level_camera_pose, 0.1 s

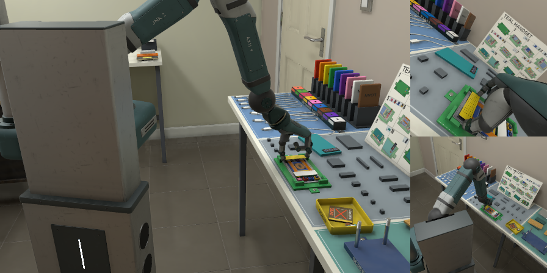R 264 538 1124, 2 99 11, 99 -4 13, 41, tips 15 9 124, 15 85 125, 6 44 73. Base. Camera 573, -1 38 92, 100 3 0
R566635531502599511599496513041t500500500i500500500m500500500 B500500500

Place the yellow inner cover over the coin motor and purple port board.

R566634531502599511599496513039t500502500i500498500
